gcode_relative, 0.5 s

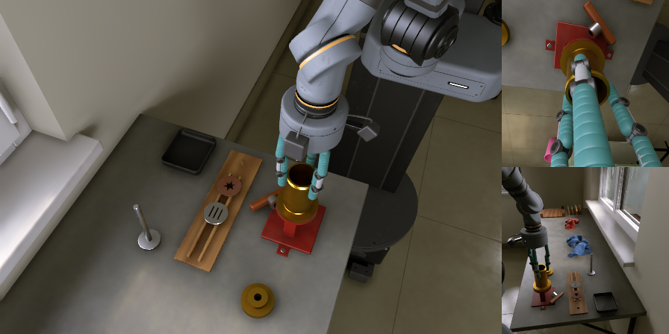R 473 -125 167, 0 0 -100, -60 -80 0, 54. Base. Camera 929 -47 826, -55 -21 -81, -37 93 1

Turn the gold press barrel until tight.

G91 G1 X-0.1 Y0.3 Z-0.3 A0.3 B-0.1 C-62.5 S44.5
